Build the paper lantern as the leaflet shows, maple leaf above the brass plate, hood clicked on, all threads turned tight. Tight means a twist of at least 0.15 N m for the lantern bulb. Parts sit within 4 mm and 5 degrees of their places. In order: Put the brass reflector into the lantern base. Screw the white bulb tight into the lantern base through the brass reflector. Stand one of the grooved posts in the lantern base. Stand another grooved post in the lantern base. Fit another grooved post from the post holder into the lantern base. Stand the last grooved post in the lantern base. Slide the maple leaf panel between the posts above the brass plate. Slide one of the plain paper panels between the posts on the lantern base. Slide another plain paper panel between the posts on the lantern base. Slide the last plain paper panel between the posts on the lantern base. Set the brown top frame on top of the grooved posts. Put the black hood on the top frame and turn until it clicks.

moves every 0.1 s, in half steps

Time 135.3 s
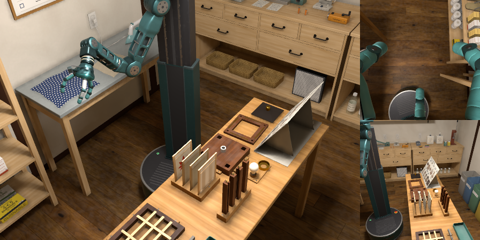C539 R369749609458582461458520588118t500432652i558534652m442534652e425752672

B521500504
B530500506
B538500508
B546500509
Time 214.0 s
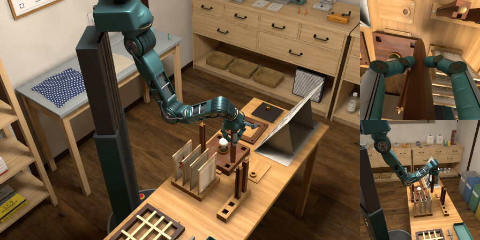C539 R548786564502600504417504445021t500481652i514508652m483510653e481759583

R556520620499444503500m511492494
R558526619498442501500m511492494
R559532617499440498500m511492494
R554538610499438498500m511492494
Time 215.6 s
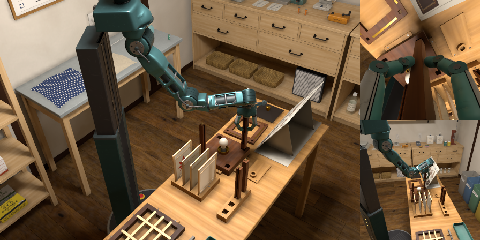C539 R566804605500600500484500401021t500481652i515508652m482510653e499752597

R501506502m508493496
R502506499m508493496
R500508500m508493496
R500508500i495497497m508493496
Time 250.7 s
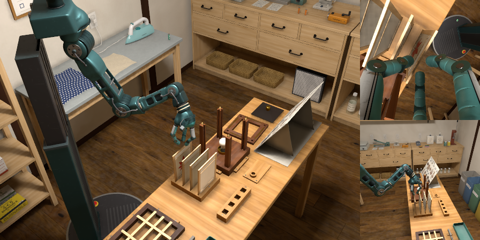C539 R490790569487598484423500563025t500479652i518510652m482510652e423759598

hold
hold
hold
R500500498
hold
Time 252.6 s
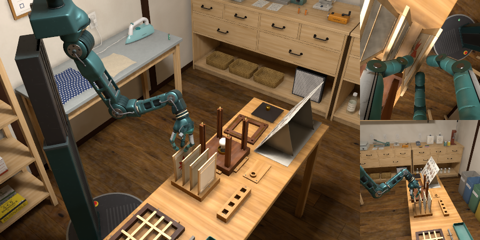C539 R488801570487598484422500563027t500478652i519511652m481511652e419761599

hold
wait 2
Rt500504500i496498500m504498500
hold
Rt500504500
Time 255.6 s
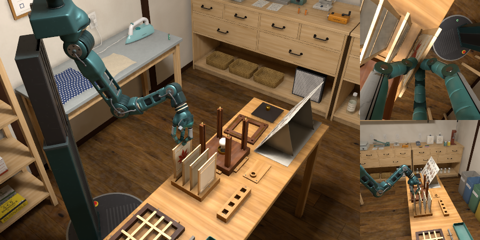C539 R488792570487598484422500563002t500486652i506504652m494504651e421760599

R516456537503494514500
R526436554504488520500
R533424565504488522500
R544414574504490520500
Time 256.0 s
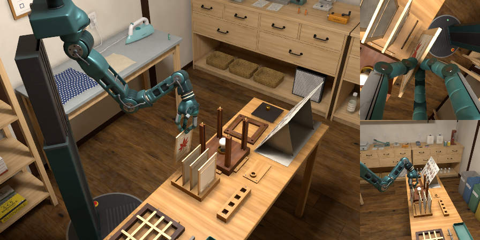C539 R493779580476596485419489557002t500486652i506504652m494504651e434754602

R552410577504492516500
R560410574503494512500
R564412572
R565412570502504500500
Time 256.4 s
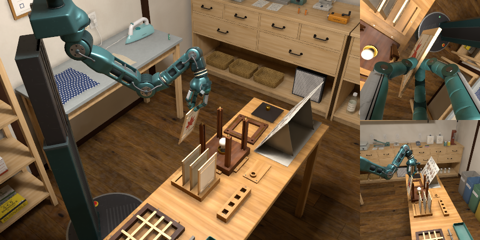C539 R505760597468594485418481553002t500486652i506504652m494504651e453737609

R567412567502506496500
R565416564501510490500
R560424560498512482500
R549452545493512475500
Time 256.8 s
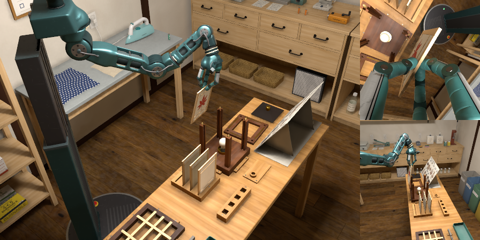C539 R519742611474596487420486559002t500486652i506504652m494504651e464718618

R537484530489508471500
R520510514492504481500
R507518505497502492500
R502514498
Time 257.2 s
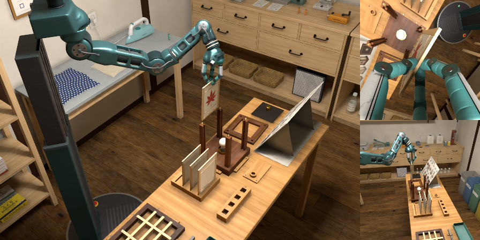C539 R524742615487598483422500563002t500486652i506504652m494504651e463719622

R502506498
hold
hold
R498504500498500498500
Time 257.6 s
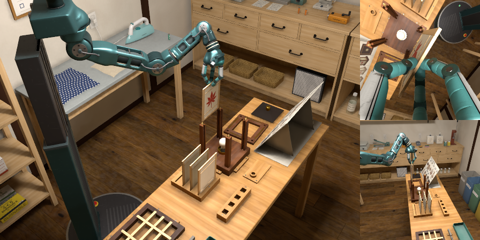C539 R525743614487598483422500563002t500486652i506504652m494504651e463719622

R496510500
R498512502
R500510500500500498500
R500508500
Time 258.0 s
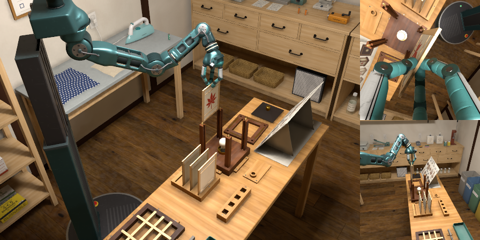C539 R524745615488598482422502563002t500486652i506504652m494504651e462721622

R500506500
R500508500
R500512500
R500518500
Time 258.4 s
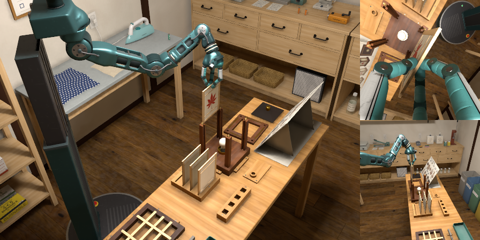C539 R524746614489598482422503563002t500487652i506504652m494504651e461722622

R500522500
R500522500
hold
Rt500512494
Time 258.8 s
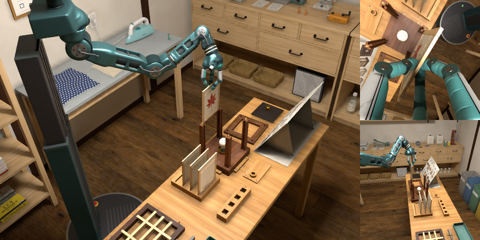C539 R524748614489598482422503563002t500487652i506503652m494503650e461723622

hold
hold
hold
hold
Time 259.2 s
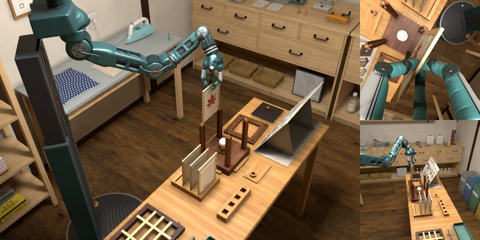C539 R524748614489598482422503563001t500487652i506503651m494503650e461723622

hold
hold
R500500500t500510495
R500488500
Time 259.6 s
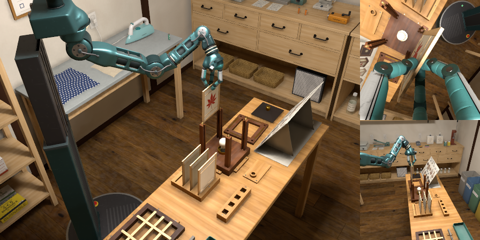C539 R524748614488598482422502563001t500487652i506503652m494503650e461723622

R500474502
R500472500
R500482500
hold
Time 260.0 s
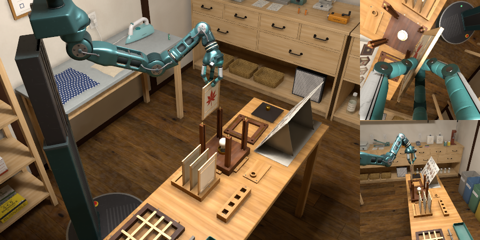C539 R524743615488598482422502563002t500486652i506503652m494504650e462721622

R500496500
hold
hold
R500510500498498502500
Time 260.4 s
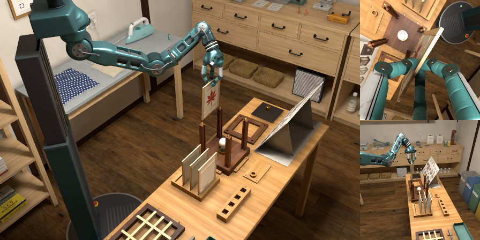C539 R524743615488598482422502563002t500486652i506503652m494504650e462720622

R502518500496498502500
R502518500
R502510502
R500508500
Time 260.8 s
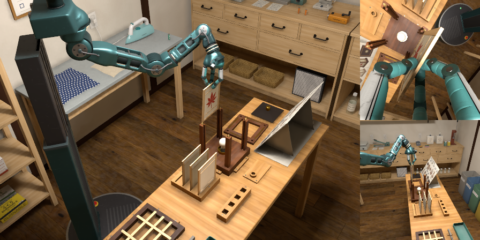C539 R525746615487597480422502562002t500486652i506503652m494504650e461721622

R500508500
R500510500
R498512500
R498514500
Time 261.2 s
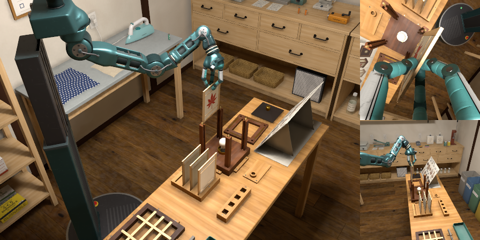C539 R525748615488597480422503562002t500487652i506503652m494503650e461722622

R500516500
hold
hold
hold
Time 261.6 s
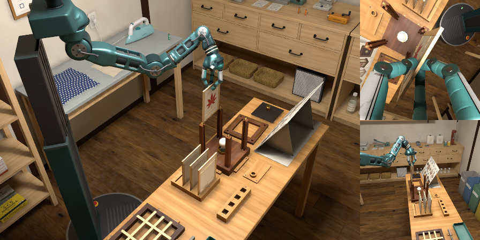C539 R525748614488597480422503562002t500487652i506503651m494503650e461723622

R502498500
R500484500
R502480500
R500482500
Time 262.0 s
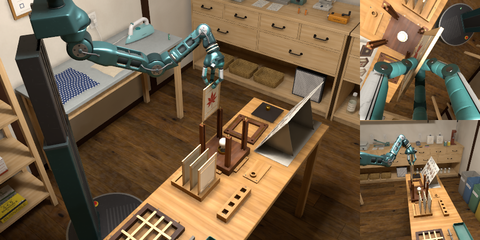C539 R525746615487597480422502562002t500486652i506503652m494504650e461721622

hold
R498494500
hold
hold
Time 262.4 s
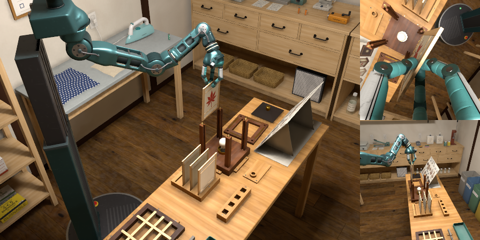C539 R525745615487597480422502562002t500486652i506503652m494504650e462721623

hold
hold
R496510500497500494500
R494518501497502490500
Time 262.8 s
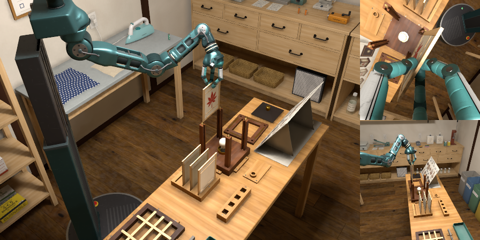C539 R524746615490597479422505562002t500486652i506503652m494504650e461722623

R496518500497502492500
R498510500
R500508500
R500508500
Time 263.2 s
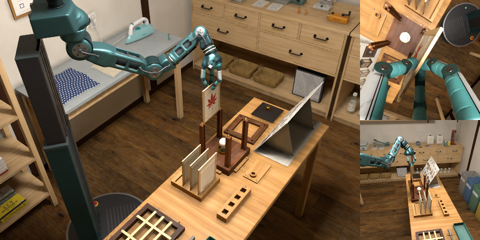C539 R524748615492597478422508563002t500486652i506503652m494504650e459725623

R500510500
R500512500
R500514500
R500514500
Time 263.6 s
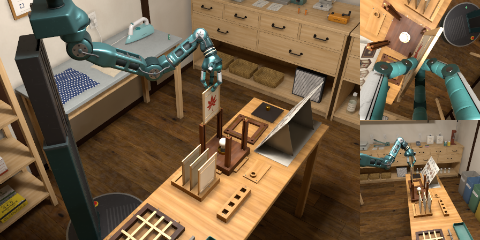C539 R524751615492597478422508563002t500486652i506503652m494504650e458726623

hold
hold
hold
R500524498
R498552500
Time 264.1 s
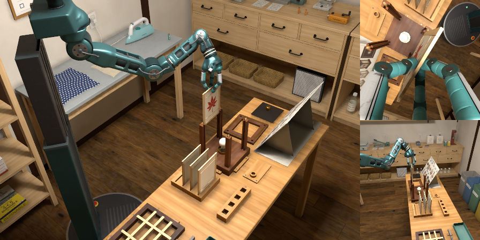C539 R524754615492597478422508563002t500486652i506503652m494504650e458727623

R498572500
R500578500
R500582500
R500584500
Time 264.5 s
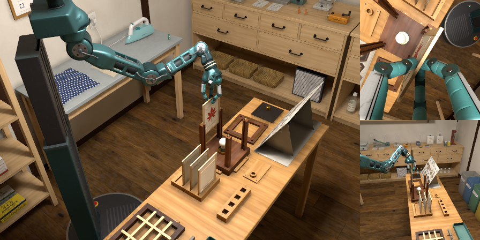C539 R524770615492597478422507563002t500486652i506503652m494504650e454733621

R500584500
R500582500
R500574500
R500564500
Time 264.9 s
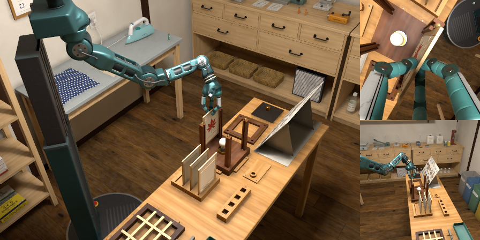C539 R524786615492597478422507563002t500486652i506503652m494504650e452736621

R500546500
R500530500
R500520500
R500516500
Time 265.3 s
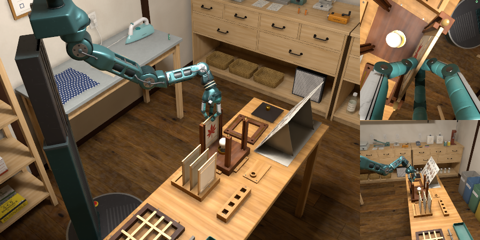C539 R524795615492597478422507563002t500486652i506503652m494504650e451736621

hold
hold
Rt500509496i491495494m508495495
Rt500503499i497498499m503498499
Rt500499500i501500500m499500500
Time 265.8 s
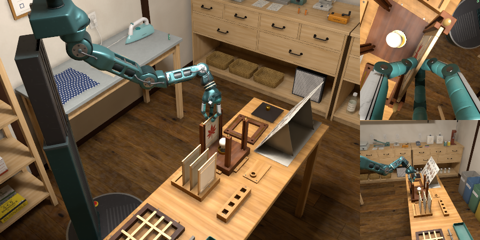C539 R524796614492597478422508563003t500486653i506504652m494504651e451736621

Rt500499500i501501500m499501500
Rt500498500i502501500m498501500
Rm498501500
Rt500495499i506503500m494504500
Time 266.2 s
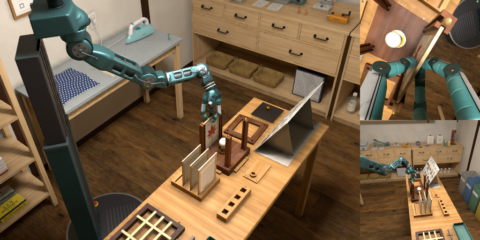C539 R524797615492597478422508563008t500483653i508505652m491505651e451736621

R500500500t500492499i510506500m490506501
Rt500494500
Rt500498500
R500496500i503502501m497502501
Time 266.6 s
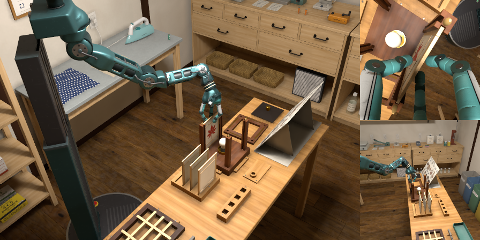C539 R524797615492597478422508563026t500477652i518510652m482510652e451736621

R500476500
R498454496500500502500t500501500
R486438479499500506500
R471436457495500513500
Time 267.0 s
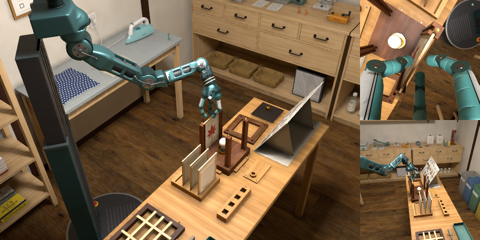C539 R523788613491597478422507562027t500478652i519511653m481511652e451737620

R459444430492500517500
R455456410490500517500
R451474398488502517500
R451490394488502517500
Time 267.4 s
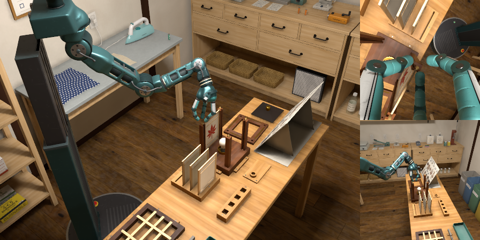C539 R512778592478593471422501563027t500478652i519511653m481511652e448742613

R451506394486502516500
R453518398483502514500
R456528406483500514500
R461534418483500514500
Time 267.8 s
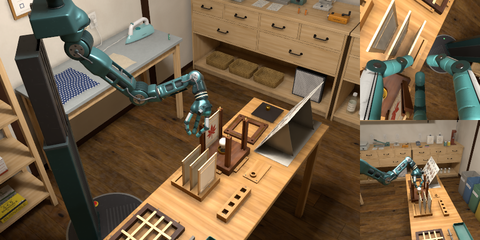C539 R502782570468586461423500563027t500478652i519511653m481511652e443747605

R469538437485500512500
R480540458489498509500
R490534479
R498524496
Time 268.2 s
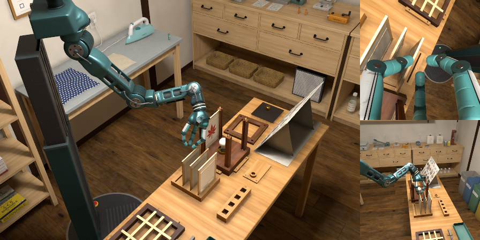C539 R498789562464582455422500563027t500478652i519511653m481511652e440750602

R500512502
hold
hold
R502508500
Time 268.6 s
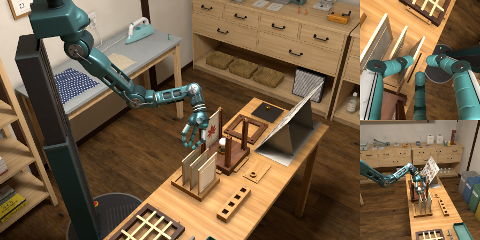C539 R498791563464582455422500563027t500478652i519511653m481511652e439750602

R502518498500502500500
R504524498
R504524500
R502528500500500498500
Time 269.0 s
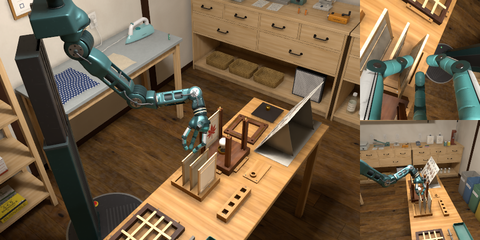C539 R499796562463582455423500563027t500478652i519511653m481511652e440749602

R500532500
R498530500
R500520500
R500510500
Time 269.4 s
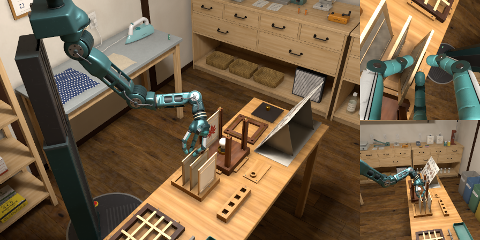C539 R499801562464582455423500563027t500478652i519511653m481511652e440750602

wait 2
R500500500
Rt500502500i497498499m502499500
Rt500504500i495497499m504498500
Rt500504500i495497500
Rt500504500i496498500m504498500
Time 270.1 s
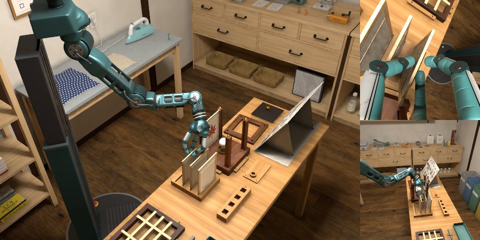C539 R499802562464582455423501563021t500481652i516509652m483510652e440750602

Rt500504500i496498500m504498500
Rt500504500i496497500m504498500
Rt500504500i496498500m504497500
Rt500504500i496498500m504497500
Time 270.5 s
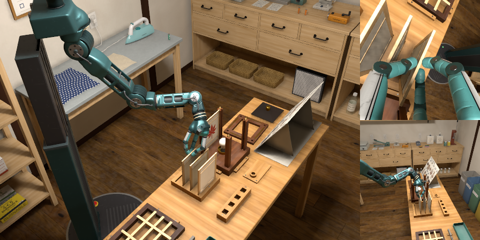C539 R499802562464582455423501563011t500486652i511506653m488507653e440750602

Rt500499500m505497500
Rt500499500i500500499m505497500
Rm506497499
Rt500502499i498499499m502499498
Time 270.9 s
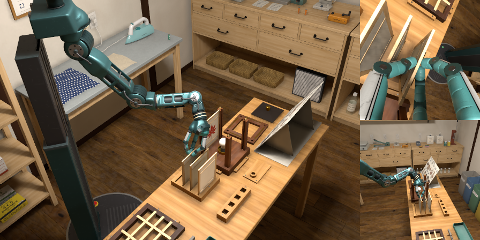C539 R499802562464582455423501563007t500485653i510506652m492505653e440750602

Rt500506497i493496497m506496495
Rt500510495i488493494m511494492
R500498500t500512494i487492492m514492491
R500482500m513493492
